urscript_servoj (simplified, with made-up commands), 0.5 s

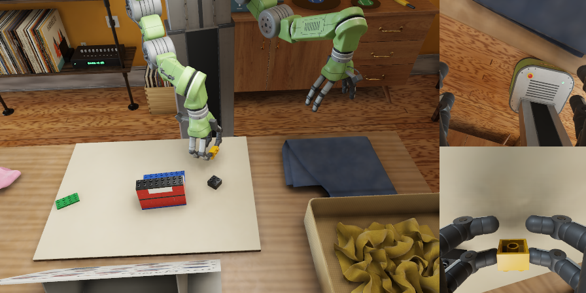R joints -12 -20 51 77 142 124 10, 465 -91 42, 12 12 -99, -77 64 -1, 23, tips 19 -20 131, 18 20 131, -18 21 131, -18 -21 131. L joints 21 -28 82 61 114 155 -165, 427 327 143, 0 -1 -100, 20 -98 0, 126, tips 18 74 147, 18 -74 147, -18 -74 147, -18 74 147. Torso joints 728. Base. Camera 1218 -214 824, -69 15 -71, 23 97 -2
right: servoj([-0.2080, -0.3464, 0.8896, 1.3397, 2.4865, 2.1637, 0.1757])
right: rq_move(208)
right: set_thumb([0.019, -0.020, 0.131])
right: set_index([0.018, 0.020, 0.131])
right: set_middle([-0.018, 0.021, 0.131])
right: set_ring([-0.018, -0.021, 0.131])
left: servoj([0.3613, -0.4913, 1.4376, 1.0666, 1.9921, 2.7062, -2.8786])
left: rq_move(0)
left: set_thumb([0.018, 0.074, 0.147])
left: set_index([0.018, -0.074, 0.147])
left: set_middle([-0.018, -0.074, 0.147])
left: set_ring([-0.018, 0.074, 0.147])
set_torso([0.728])
set_base([0.000, 0.000, 0.0000])

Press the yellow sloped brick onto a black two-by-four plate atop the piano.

right: servoj([-0.1543, -0.4532, 0.7274, 1.5619, 2.8012, 1.7973, 0.4439])
right: set_middle([-0.018, 0.011, 0.127])
right: set_ring([-0.018, -0.011, 0.127])
left: servoj([0.3605, -0.4886, 1.4352, 1.0661, 1.9924, 2.7050, -2.8772])
set_base([0.000, 0.000, -0.0001])
